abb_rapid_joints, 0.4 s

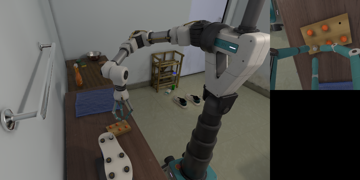R joints 73 53 -92 102 -104 77 -95, 460 -204 67, 0 1 -100, 82 -57 -1, 28, tips 0 -21 199, 18 10 199, -17 10 199. Torso joints 434. Base. Camera 584 476 701, -24 -81 -54, -96 29 0
MoveAbsJ [73.0,53.1,-91.6,102.2,-103.7,77.1,-94.7], vmax, fine, tool0;
g_MoveTo 27.9;
Set_thumb [0.0,-20.8,199.4];
Set_index [18.1,9.5,199.2];
Set_middle [-17.0,10.2,199.5];
Set_torso [434.2];
Set_base [0.0,0.0,0.0];

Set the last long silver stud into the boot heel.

MoveAbsJ [71.2,52.2,-92.2,100.5,-105.2,75.6,-93.4], vmax, fine, tool0;
g_MoveTo 28.2;
Set_thumb [0.0,-20.6,198.8];
Set_index [18.2,9.7,199.1];
Set_middle [-16.5,10.8,199.6];
Set_base [0.0,-0.1,0.0];
